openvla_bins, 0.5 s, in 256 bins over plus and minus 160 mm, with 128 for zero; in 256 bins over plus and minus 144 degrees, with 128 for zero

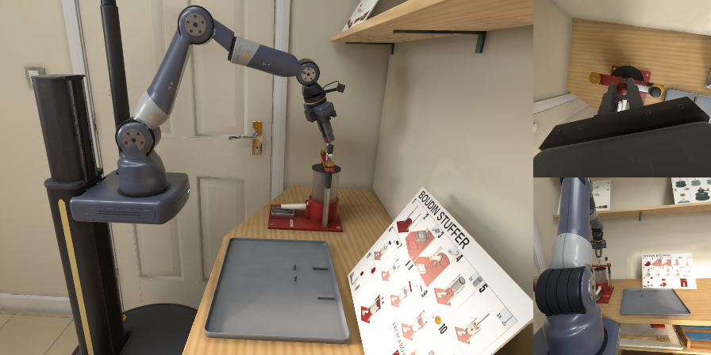R 201 -134 1127, 37 81 45, 38 31 -87, 21. Base. Camera 546, 2 -94 -33

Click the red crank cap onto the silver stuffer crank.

130 133 130 128 128 128 0 128 128 128
